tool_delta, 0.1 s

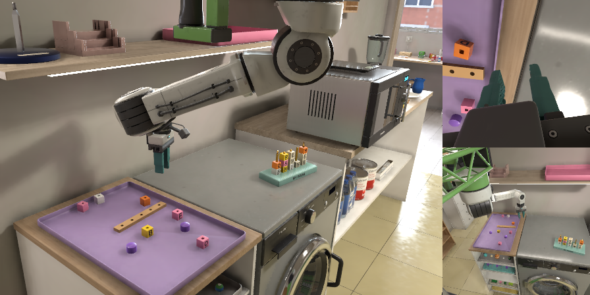R -179 521 1183, 0 100 0, 28 0 96, 33. Base. Camera 624, 1 35 94, 100 -3 0

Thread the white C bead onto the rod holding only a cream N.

R528481504500500480500 B500500500
